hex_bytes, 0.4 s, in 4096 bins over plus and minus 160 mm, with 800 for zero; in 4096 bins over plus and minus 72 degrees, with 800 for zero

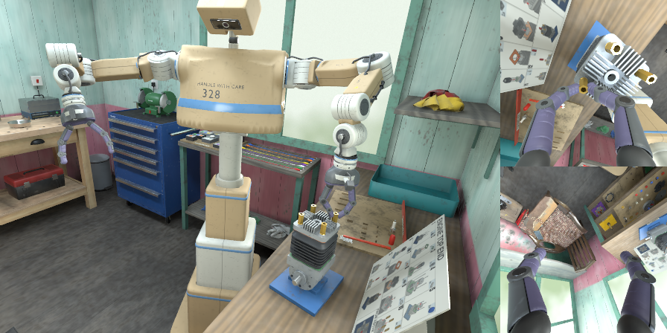R -475 307 826, 30 89 -34, 94 -22 25, 120, tips 0 -68 146, 0 68 147. L 274 415 732, 1 100 0, -100 1 4, 8, tips 0 12 146, 0 -12 146. Base. Camera 1519, 2 36 93, 100 -6 0

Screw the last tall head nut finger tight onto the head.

8017FC8008008008000D48008008008008008008028068047F9807A00EF28009098718006868B6800800800
